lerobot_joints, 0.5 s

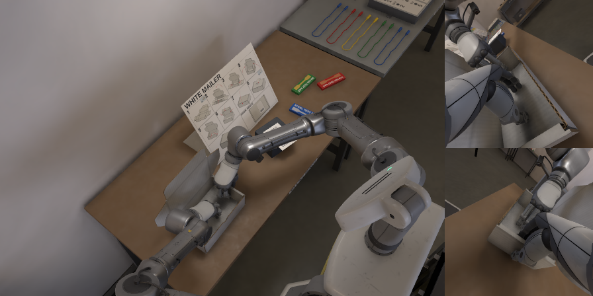R joints 43 46 -54 107 80 -61 -33, 566 -115 38, 1 -1 -100, 2 100 -1, 9, tips 16 33 135, 25 59 134, 7 59 133, -11 47 59. L joints 78 42 -105 106 81 -19 -17, 563 22 19, 10 -2 -100, 7 100 -1, 58, tips 13 -16 134, 26 -91 135, 7 -89 135, -11 -44 70. Torso joints 753. Base. Camera 96 428 1376, 37 -43 -82, -81 -58 -7
{"right_j1.pos": 42.9, "right_j2.pos": 46.2, "right_j3.pos": -53.5, "right_j4.pos": 107.1, "right_j5.pos": 80.2, "right_j6.pos": -60.8, "right_j7.pos": -33.3, "right_grip.pos": 9, "right_thumb_x.pos": 15.6, "right_thumb_y.pos": 33.2, "right_thumb_z.pos": 134.6, "right_index_x.pos": 24.5, "right_index_y.pos": 59.1, "right_index_z.pos": 133.8, "right_middle_x.pos": 6.6, "right_middle_y.pos": 58.6, "right_middle_z.pos": 132.7, "right_ring_x.pos": -11.0, "right_ring_y.pos": 47.1, "right_ring_z.pos": 58.9, "left_j1.pos": 77.7, "left_j2.pos": 42.4, "left_j3.pos": -105.2, "left_j4.pos": 105.8, "left_j5.pos": 80.8, "left_j6.pos": -19.0, "left_j7.pos": -17.3, "left_grip.pos": 56, "left_thumb_x.pos": 12.8, "left_thumb_y.pos": -15.5, "left_thumb_z.pos": 134.1, "left_index_x.pos": 26.0, "left_index_y.pos": -90.7, "left_index_z.pos": 134.7, "left_middle_x.pos": 6.9, "left_middle_y.pos": -89.2, "left_middle_z.pos": 134.8, "left_ring_x.pos": -10.8, "left_ring_y.pos": -44.0, "left_ring_z.pos": 70.1, "t1.pos": 752.8, "forward.pos": 0.0, "left.pos": 0.0, "turn_left.pos": 0.0}

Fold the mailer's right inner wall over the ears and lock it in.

{"right_j1.pos": 45.1, "right_j2.pos": 50.6, "right_j3.pos": -49.9, "right_j4.pos": 113.0, "right_j5.pos": 84.2, "right_j6.pos": -62.5, "right_j7.pos": -28.4, "right_grip.pos": 30, "right_thumb_x.pos": 14.7, "right_thumb_y.pos": 25.4, "right_thumb_z.pos": 134.1, "right_index_x.pos": 25.7, "right_index_y.pos": 75.3, "right_index_z.pos": 135.2, "right_middle_x.pos": 6.6, "right_middle_y.pos": 74.9, "right_middle_z.pos": 135.2, "right_ring_x.pos": -11.0, "right_ring_y.pos": 43.5, "right_ring_z.pos": 69.3, "left_j1.pos": 77.2, "left_j2.pos": 42.3, "left_j3.pos": -105.5, "left_j4.pos": 105.3, "left_j5.pos": 80.2, "left_j6.pos": -19.0, "left_j7.pos": -17.1, "left_grip.pos": 59, "left_thumb_x.pos": 11.8, "left_thumb_y.pos": -11.8, "left_thumb_z.pos": 134.1, "left_index_x.pos": 25.6, "left_index_y.pos": -89.7, "left_index_z.pos": 135.2, "left_middle_x.pos": 6.9, "left_middle_y.pos": -90.3, "left_middle_z.pos": 135.4, "left_ring_x.pos": -10.8, "left_ring_y.pos": -44.0, "left_ring_z.pos": 70.2, "t1.pos": 752.6, "forward.pos": 0.0, "left.pos": -0.1, "turn_left.pos": 0.0}
